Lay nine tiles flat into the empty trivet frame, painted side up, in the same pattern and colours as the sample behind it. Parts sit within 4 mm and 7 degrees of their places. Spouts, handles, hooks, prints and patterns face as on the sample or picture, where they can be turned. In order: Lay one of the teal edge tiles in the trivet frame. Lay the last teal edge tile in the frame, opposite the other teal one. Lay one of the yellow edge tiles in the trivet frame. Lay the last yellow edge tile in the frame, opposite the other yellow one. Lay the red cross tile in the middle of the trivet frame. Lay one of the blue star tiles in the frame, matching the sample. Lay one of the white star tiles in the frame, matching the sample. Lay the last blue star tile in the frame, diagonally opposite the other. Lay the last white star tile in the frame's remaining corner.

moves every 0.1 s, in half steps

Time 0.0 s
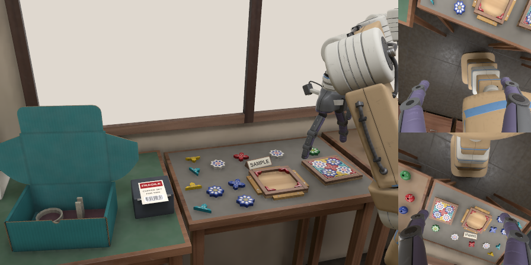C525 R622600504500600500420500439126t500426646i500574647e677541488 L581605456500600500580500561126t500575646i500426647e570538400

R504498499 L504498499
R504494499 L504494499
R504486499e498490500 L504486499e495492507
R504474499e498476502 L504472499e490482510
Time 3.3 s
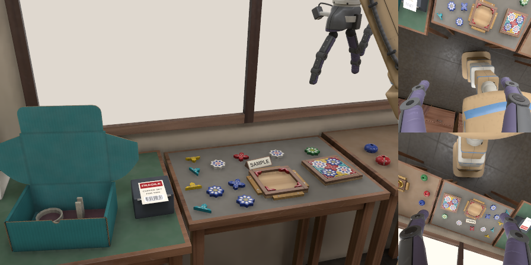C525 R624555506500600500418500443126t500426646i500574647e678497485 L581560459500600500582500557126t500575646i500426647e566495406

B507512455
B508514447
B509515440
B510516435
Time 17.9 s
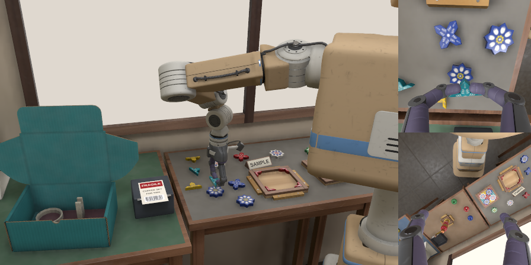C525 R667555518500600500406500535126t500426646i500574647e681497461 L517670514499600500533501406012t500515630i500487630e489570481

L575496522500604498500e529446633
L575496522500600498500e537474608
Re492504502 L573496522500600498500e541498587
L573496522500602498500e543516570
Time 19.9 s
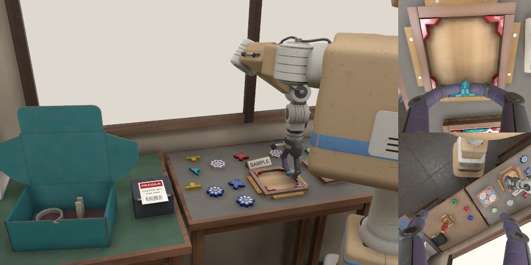C525 R666555518500600500406500535126t500426646i500574647e681496461 L582675536500600500473500596012t500515630i500487630e541571540

L502496498
hold
hold
L499498494
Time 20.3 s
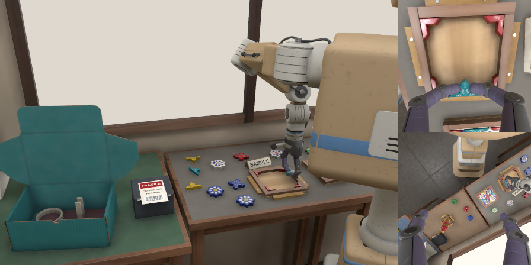C525 R667555518500600500406500535126t500426646i500574647e681496461 L582675536500600500474500596012t500515630i500487630e541571540

L496500493
L497502495
L500502498
L502504498
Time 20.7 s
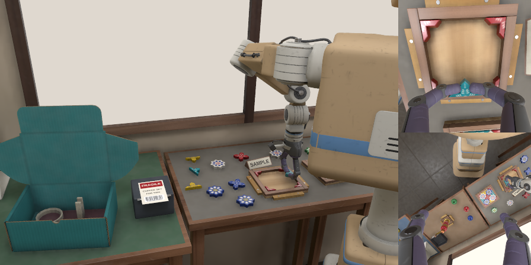C525 R666555518500600500406500535126t500426646i500574647e681496461 L582676535500600500474500596012t500515630i500487630e540572540

L502508498
L502510498
L503510497
L503508497
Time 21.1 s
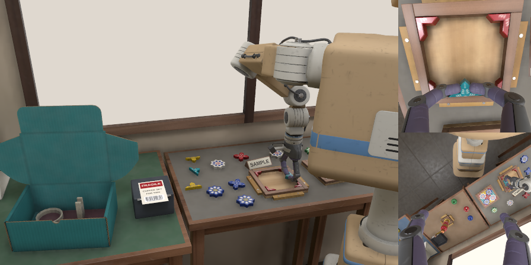C525 R667555518500600500406500535126t500426646i500574647e681496461 L582678535500600500474500596012t500515630i500487630e541574540

L504506499
hold
hold
hold
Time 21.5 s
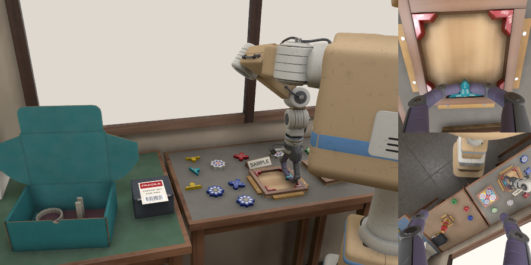C525 R667555518500600500406500535126t500426646i500574647e681496461 L582680536500600500474500596012t500515630i500487630e542574540

Lt500498499i500504498
Lt500499500i500501500
L502496498t500502500i500498500
Lt500504500i500496500
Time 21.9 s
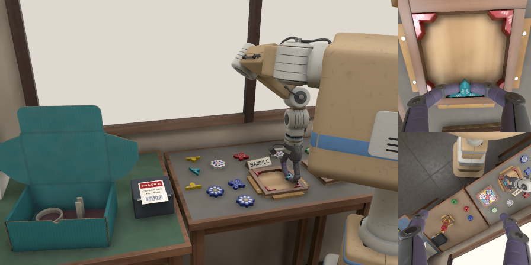C525 R666555518500600500406500535126t500426646i500574647e681496461 L582680536500600500474500596015t500517630i500485631e541574540

Lt500506500i500494499
Lt500504500i500495500
Lt500501500
hold
L500494498
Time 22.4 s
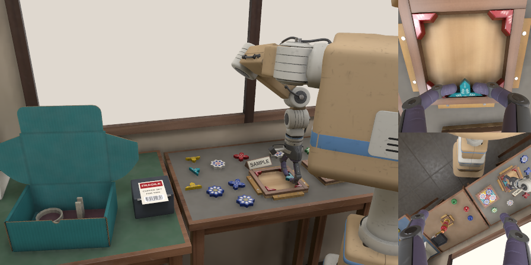C525 R666555518500600500406500535126t500426646i500574647e681496461 L582680536500600500474500596024t500521630i500480630e542574540

hold
L502488498
L501480496
L499474496
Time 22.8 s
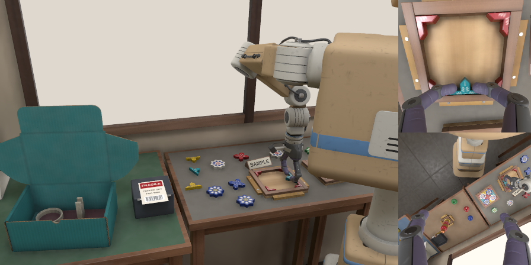C525 R666555518500600500406500535126t500426646i500574647e681496461 L582678536500600500474500596024t500521630i500480631e541573540

L498472498500498500500
L482472502500496500500
L456474506500494500500
L425480511500490500500
